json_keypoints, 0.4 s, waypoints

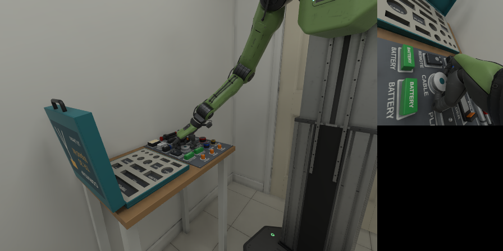R 297 -480 804, -5 -15 -99, 91 -41 1, 30, tips 16 15 107, 16 79 107, 7 43 71, -10 40 62. Base. Camera 728 205 1159, -54 -80 -27, -82 57 -6
{"arm": {"points": [303.1, -461.1, 922.0, 273.7, -469.3, 803.2, 319.4, -490.1, 804.0], "thumb": [15.7, 15.5, 107.3], "index": [15.8, 78.8, 107.3], "middle": [6.7, 42.7, 70.5], "ring": [-9.9, 39.8, 62.2]}, "base": [0.0, 0.0, 0.000]}

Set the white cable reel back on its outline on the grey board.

{"arm": {"points": [302.5, -460.4, 926.8, 273.0, -468.7, 808.1, 318.8, -489.5, 808.8], "thumb": [16.1, 14.9, 107.9], "index": [15.6, 79.0, 107.1], "middle": [6.6, 43.9, 74.2], "ring": [-9.9, 39.9, 65.3]}}
